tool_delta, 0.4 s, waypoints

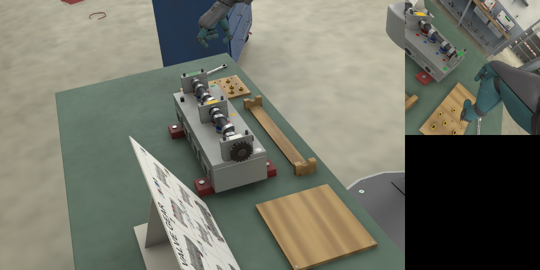R -37 673 1538, 0 100 0, -91 0 -42, 29, tips 16 13 109, 16 79 107, 6 36 87, -9 31 78, -18 32 70. Base. Camera 850, -6 55 83, 99 12 0

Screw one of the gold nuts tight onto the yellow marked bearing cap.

R460443639501500483481t501514495i501488498m500500500r500500499l500500500 B500500500
